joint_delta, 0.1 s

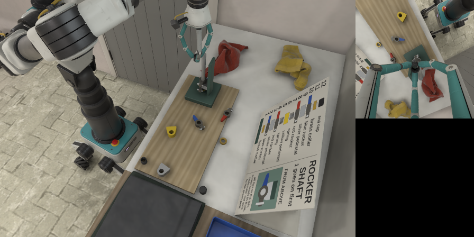R joints 128 3 -96 93 122 -85 -41, 496 153 266, 0 -1 -100, -60 80 0, 17, tips 0 -14 199, 14 8 199, -13 8 199. Torso joints 281. Camera 843 -463 937, -33 45 -83, 85 53 -5

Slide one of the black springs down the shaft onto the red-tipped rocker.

R500435513419505483493485t500511497i486493496m514491495
